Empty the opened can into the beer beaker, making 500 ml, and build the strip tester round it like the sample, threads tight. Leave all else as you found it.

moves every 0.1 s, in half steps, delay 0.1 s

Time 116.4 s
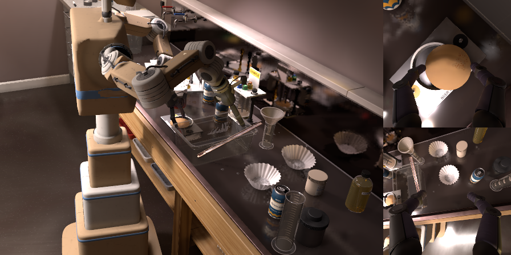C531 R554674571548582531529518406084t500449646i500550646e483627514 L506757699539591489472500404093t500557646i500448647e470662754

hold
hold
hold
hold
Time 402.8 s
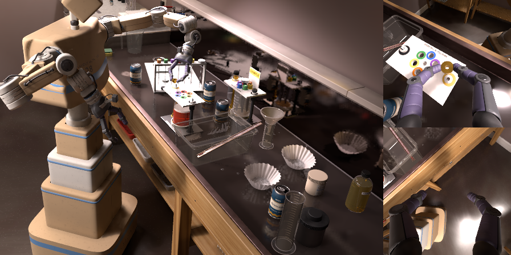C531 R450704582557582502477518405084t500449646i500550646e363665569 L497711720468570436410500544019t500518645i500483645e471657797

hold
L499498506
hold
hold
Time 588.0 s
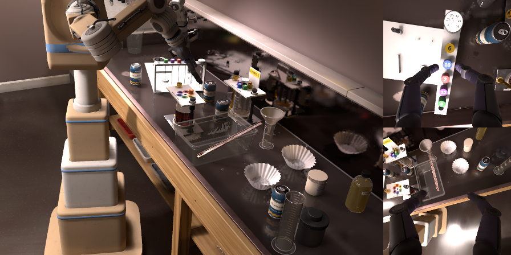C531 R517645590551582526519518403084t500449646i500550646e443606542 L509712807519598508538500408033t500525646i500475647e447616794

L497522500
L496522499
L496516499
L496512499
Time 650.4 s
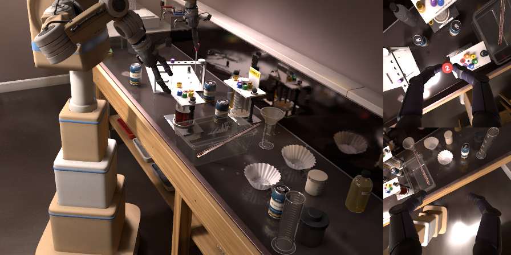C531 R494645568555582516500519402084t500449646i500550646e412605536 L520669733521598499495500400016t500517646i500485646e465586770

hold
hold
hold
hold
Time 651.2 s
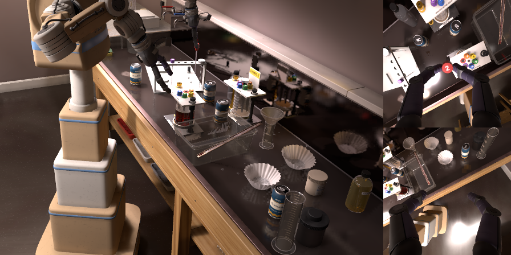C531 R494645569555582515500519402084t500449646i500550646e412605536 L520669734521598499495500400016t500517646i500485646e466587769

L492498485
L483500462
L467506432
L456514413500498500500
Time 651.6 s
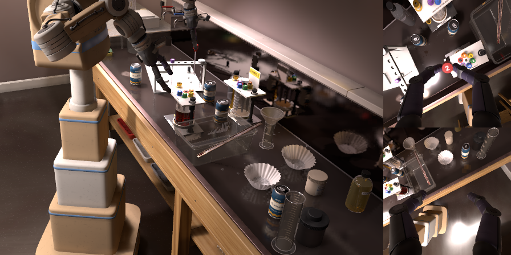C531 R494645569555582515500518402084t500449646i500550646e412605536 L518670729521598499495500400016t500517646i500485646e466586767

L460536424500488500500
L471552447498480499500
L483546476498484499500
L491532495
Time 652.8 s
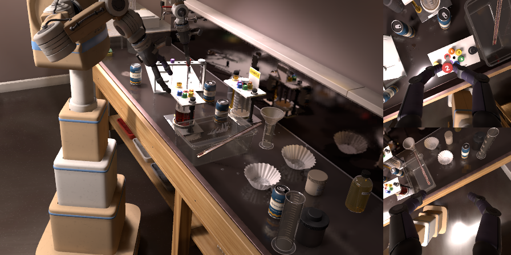C531 R494645569555582515500519402084t500449646i500550646e412605536 L511682714521598501506500400016t500517646i500485646e471594756

L494510504
L492514503
L494522504
L496536503
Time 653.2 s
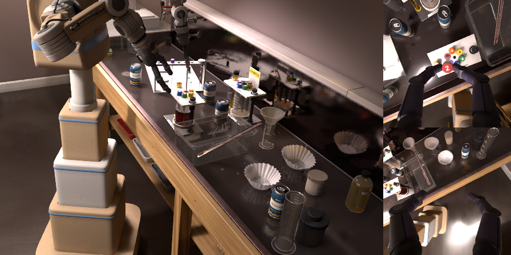C531 R494645569555582515500518402084t500449646i500550646e412605536 L510685714521598501506500400016t500517646i500485646e471595757

L499560502
L499580502
L499590502
L499588502
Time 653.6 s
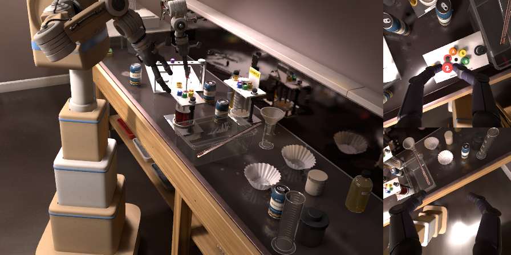C531 R494645569555582515500518402084t500449646i500550646e412605536 L510700714520598501506500400016t500517646i500485646e473603755

L496568503
L496542503
L496524503
L499512502
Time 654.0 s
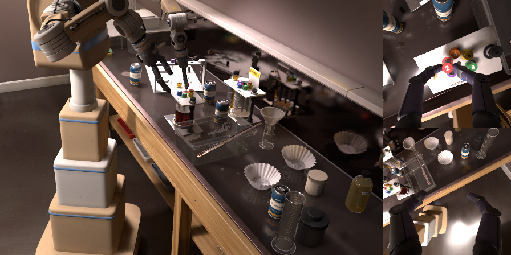C531 R494645569555582515500518402084t500449646i500550646e412605536 L511713714521598501506500400016t500517646i500485646e473614753

L497502501
hold
hold
hold
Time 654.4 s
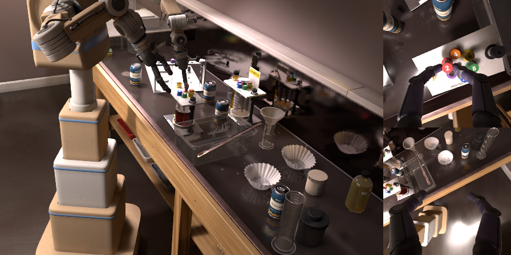C531 R494645569555582515500519402084t500449646i500550646e412605536 L511714714521598501506500400016t500517646i500485646e473615752

L496498503
L496502503
L496506503
L498508504
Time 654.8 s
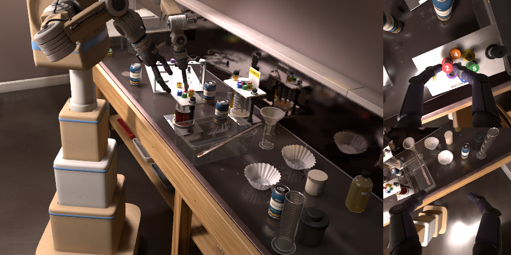C531 R494645569555582515500518402084t500449646i500550646e412605536 L511715714521598501506500400016t500517646i500485646e473615752

L498510504
L496512503
L496512503
L496510503
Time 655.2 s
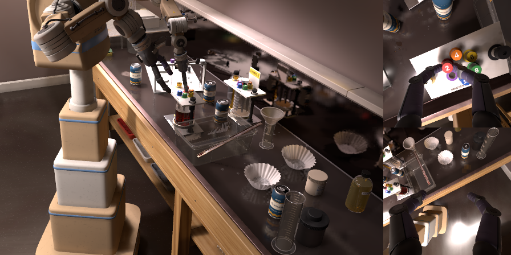C531 R494645569555582515500518402084t500449646i500550646e412605536 L511718714521598501506500400016t500517646i500485646e473617752

L496506503
L496502503
hold
L498498504
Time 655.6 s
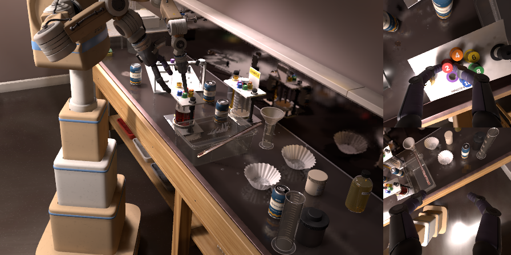C531 R494645569555582515500518402084t500449646i500550646e412605536 L511719714521598501506500400016t500517646i500485646e473618751

hold
hold
Lt500487495i500520491
Lt500496499i500507498
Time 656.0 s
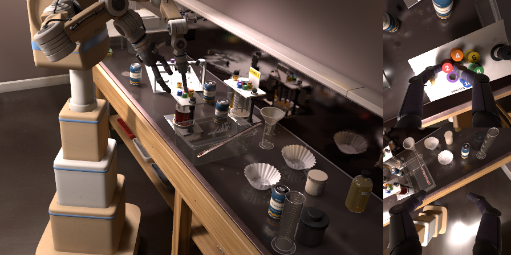C531 R494645569555582515500519402084t500449646i500550646e412605536 L511719714521598501506500400016t500517646i500485646e473618751

Lt500501500i500499500
Lt500503500i500497500
Lt500505500i500495500
Lt500506500i500492500
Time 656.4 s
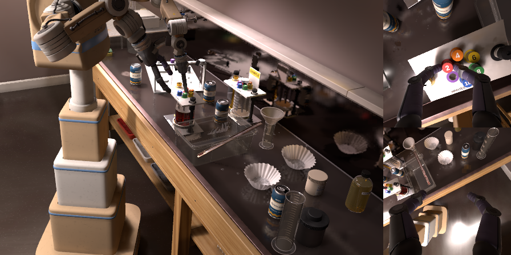C531 R494645569555582515500518402084t500449646i500550646e412605536 L511719714521598501506500400021t500520646i500483647e473618751

Lt500504500i500494500
Lt500501500
L496496503
L496484503
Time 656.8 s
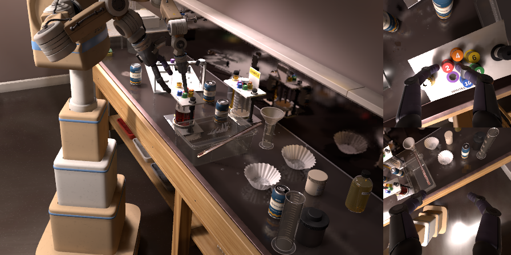C531 R494645569555582515500518402084t500449646i500550646e412605536 L511719714521598501506500400032t500525646i500477647e473618751

L497470501
L497464501
L496468503
L498478504
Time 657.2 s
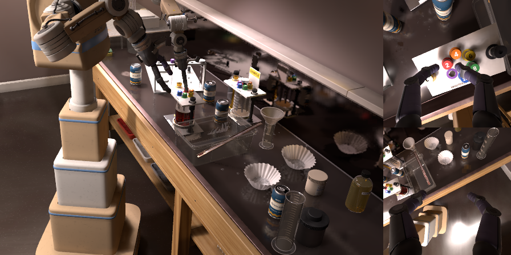C531 R494645569555582515500519402084t500449646i500550646e412605536 L510714714521598501506500400031t500524646i500476647e473615753

hold
hold
hold
L499480506498504504500t500502500i500499500
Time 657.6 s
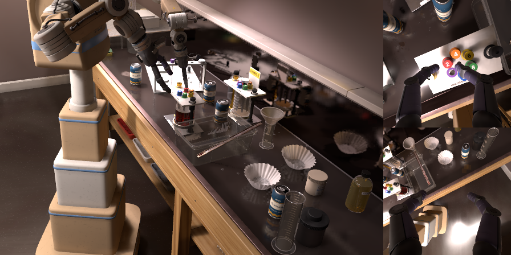C531 R494645569555582515500519402084t500449646i500550646e412605536 L511712714521598501506500400031t500524646i500476647e473614753

L503464517496506504500
L510464556496502507500t500501500
L513474598497496510500i500499500
L517486621500490509500
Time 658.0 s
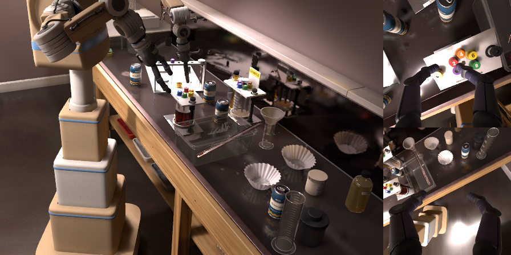C531 R494645569555582515500519402084t500449646i500550646e412605536 L512707722517599499504498400034t500526646i500476647e473610758

L515494617502488505500
L510496590503490504500
L505498556502494501500
L500498527
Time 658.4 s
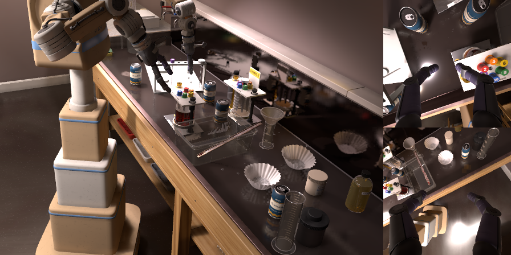C531 R494645569555582515500518402084t500449646i500550646e412605536 L515706743513599500511499401034t500525646i500475647e469608771

L497498510500498500500
hold
L497498501
hold
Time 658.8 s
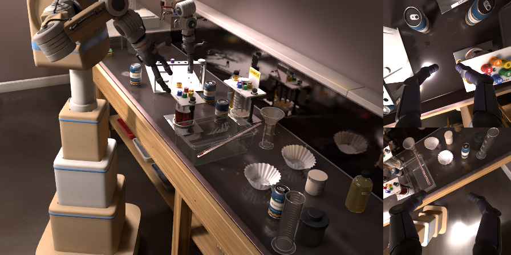C531 R494645569555582515500519402084t500449646i500550646e412605536 L516706745513599501512499401034t500525646i500475647e469608773

hold
B501498504
B506491515
B512482531
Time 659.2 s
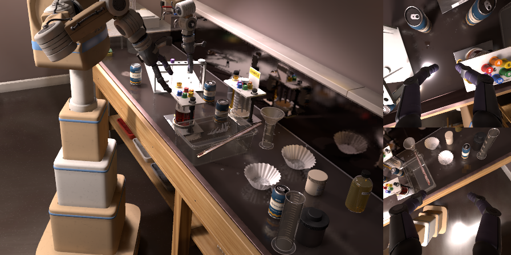C531 R496645570555582516501518402084t500449646i500550646e415605535 L515706746513599501514499401034t500525646i500475647e468608773

B519474546
B524467558
B527462566
B529460572
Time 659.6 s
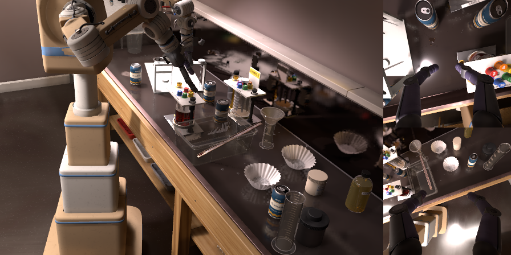C531 R522645575551582525517518403084t500449646i500550646e448605527 L512706752512599503530499405034t500525646i500475647e461609770

B528462569
B526465564
B522470554
B517477541
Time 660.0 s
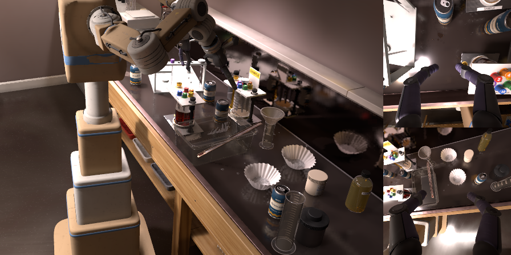C531 R548645584546582533533519408084t500449646i500550646e478605525 L508706757512599505546499411034t500525646i500475647e455608768

B510485526
B504494511
hold
hold
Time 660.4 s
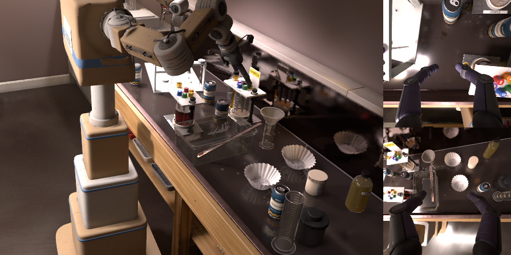C531 R556645589544582536539518410084t500449646i500550646e495605526 L506706759512599506551499414034t500525646i500475647e451608766

hold
hold
hold
hold
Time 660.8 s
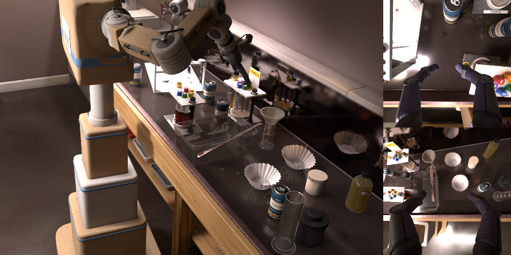C531 R557645589544582536539518410084t500449646i500550646e495605526 L506706759512599506551499414034t500525646i500475647e452608765

hold
hold
hold
L491498515500498500500
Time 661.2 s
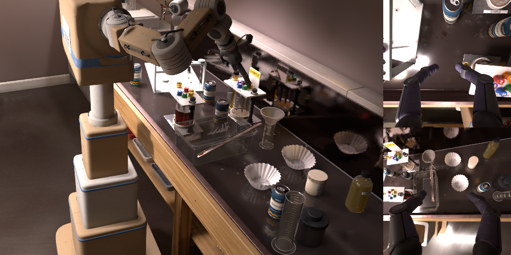C531 R556645589544582536539518410084t500449646i500550646e495605526 L506706759512599506551499414034t500525646i500475647e452608766

L485500533500496500500
L476500562502492499500
L468500586502488499500
L460498603503486497500
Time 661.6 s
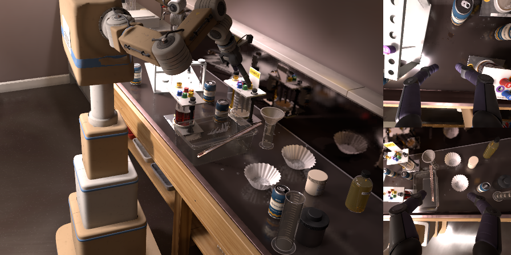C531 R557645589544582536539519410084t500449646i500550646e495605526 L503706768512599507555499416034t500525646i500475647e449608768

L460498608505484496500
L458498612505484496500
L458498607505486493500
L463504587505490493500e465518521
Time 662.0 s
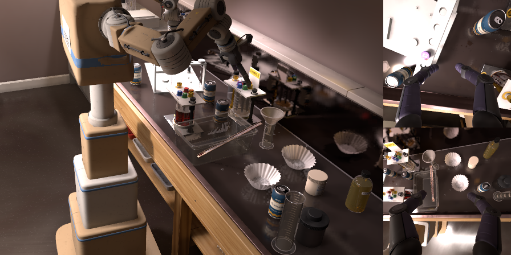C531 R556645589544582536539518410084t500449646i500550646e495605526 L495706791513599511564500423034t500525646i500475647e440609775

L470514564505492496500
L484518534503496497500
L493518511
L499512498
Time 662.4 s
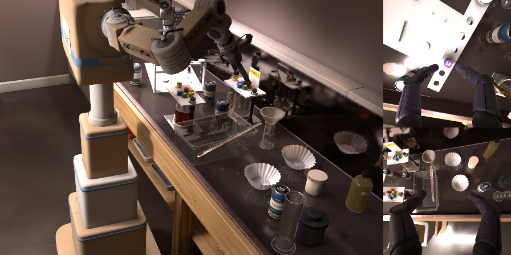C531 R556645589544582536539518410084t500449646i500550646e495605526 L490709803515598513567500426034t500525646i500475647e434612779

L497508497
hold
hold
hold
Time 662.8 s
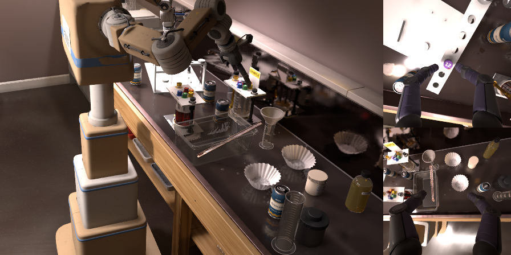C531 R556645589544582536539518410084t500449646i500550646e495605526 L490711803515598514567500426034t500525646i500475647e434614779

hold
hold
L499498498
hold
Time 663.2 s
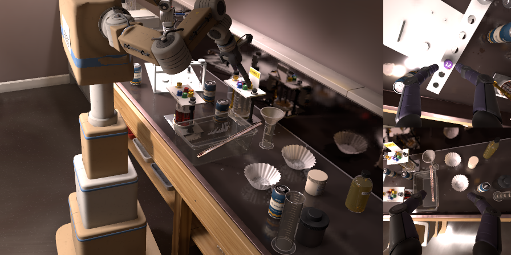C531 R556645589544582536539518410084t500449646i500550646e495605526 L490711803515598514567500426034t500525646i500475647e434614779

L497498497
hold
hold
L497500500
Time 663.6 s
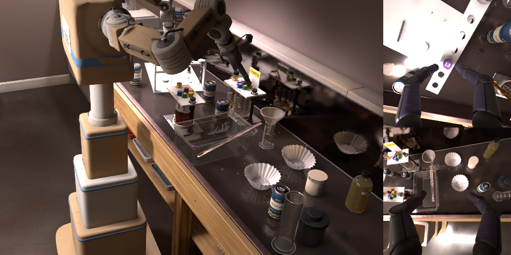C531 R556645589544582536539518410084t500449646i500550646e495605526 L490711803515598514567500426034t500525646i500475647e434614779

L499504498
L497514497
L497520497502500499500
L497522497
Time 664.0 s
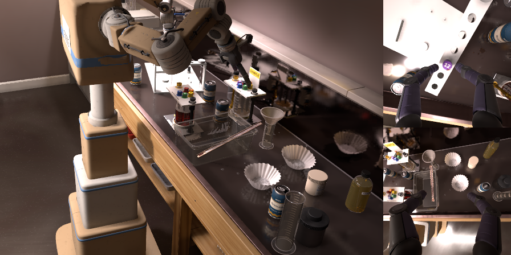C531 R556645589544582536539518410084t500449646i500550646e495605526 L490714802515598514567500426034t500525646i500475647e435615778

L499518498
L497512500
L497504500
hold
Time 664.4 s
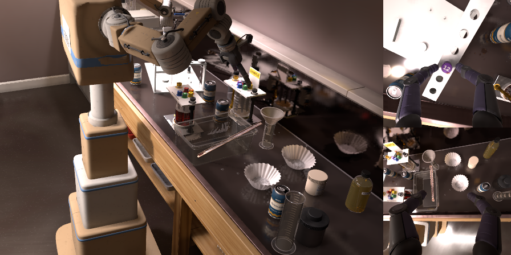C531 R556645589544582536539518410084t500449646i500550646e495605526 L491718802516598514567500426034t500525646i500475647e436618777

hold
hold
Lt500494500i500505500
hold
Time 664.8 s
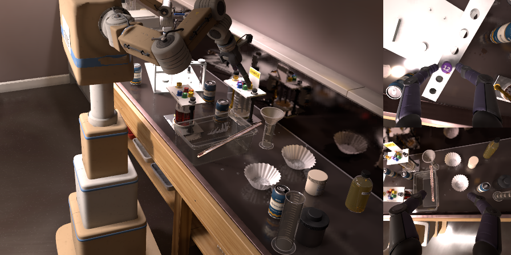C531 R556645589544582536539518410084t500449646i500550646e495605526 L491718802516598514567500426034t500525646i500475647e436618777

Lt500494500i500505500
Lt500494500i500505500
Lt500494500i500505500
Lt500494500i500505500
